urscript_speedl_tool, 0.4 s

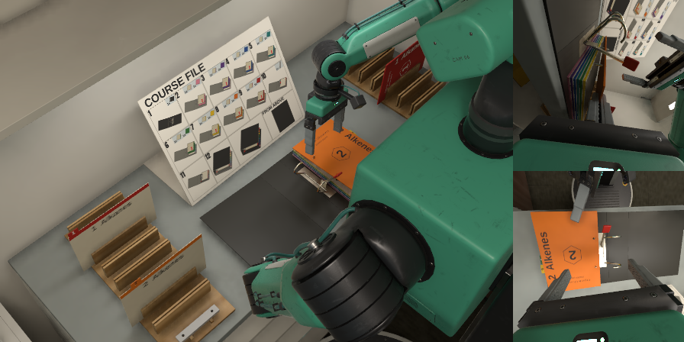R 163 1105 946, 0 97 -25, -63 -20 -75, 110. L 265 1187 886, -33 8 94, -6 -100 7, 2. Base. Camera 2086, 0 79 61, 100 0 0

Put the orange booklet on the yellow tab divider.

speedl(in_tool([0.000, 0.000, 0.000, 0.00, 0.00, 0.00]), a=5) # right
rq_move(0) # right
speedl(in_tool([-0.001, -0.001, 0.000, 0.01, 0.00, 0.00]), a=5) # left
rq_move(215) # left
set_base([0.000, 0.000, 0.000])
